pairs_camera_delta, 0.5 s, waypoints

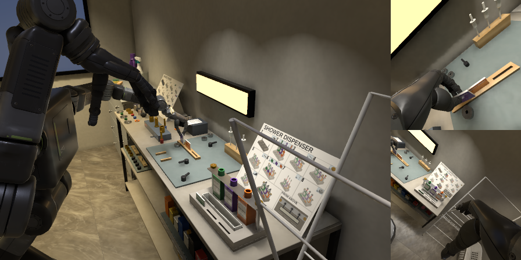R -148 -32 591, 2 93 37, 84 -22 50, 96, tips 15 -12 123, 21 106 124, 4 106 125, -13 107 122, -28 104 102. L -78 19 1673, 6 92 38, -92 19 -34, 0, tips 15 -38 124, 24 -53 126, 6 -55 125, -10 -42 57, -22 -41 51. Base. Camera 736, -2 -93 -37

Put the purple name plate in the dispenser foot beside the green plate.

R: position x=+0 y=+0 z=+0 rotation rx=+0.1 ry=+0.0 rz=+0.0 thumb thumb_x=+0 thumb_y=+0 thumb_z=+0 | L: position x=+10 y=+39 z=-124 rotation rx=+0.4 ry=+7.2 rz=+2.8 grip=-1 thumb thumb_x=+2 thumb_y=-13 thumb_z=-5 index index_x=-1 index_y=+7 index_z=-2 middle middle_x=+0 middle_y=+6 middle_z=-3 ring ring_x=+0 ring_y=+0 ring_z=+0 little little_x=+1 little_y=+1 little_z=+1 | base forward=+0 left=+0 turn_left=+0.0
